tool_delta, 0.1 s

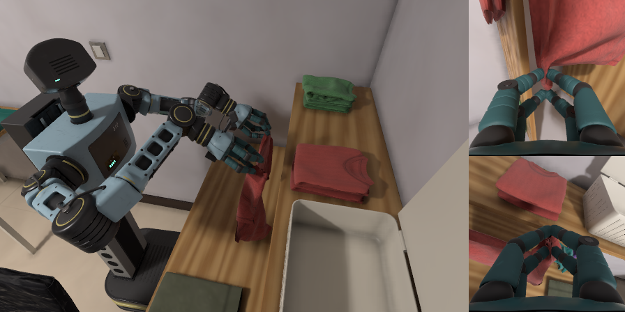R 32 483 499, 84 50 -21, -4 -34 -94, 0, tips 18 1 130, 19 10 131, -19 13 130, -19 -2 130. L 82 553 729, 82 53 -21, -52 85 13, 0, tips 18 6 132, 19 -10 133, -19 -7 132, -19 4 133. Base. Camera 921, -3 67 74, 100 5 0

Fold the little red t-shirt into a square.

R501498500500500500501t500524483i500462473m500465476r500533472 L498500501500500500500t501485493i500523488m500522488r500477487
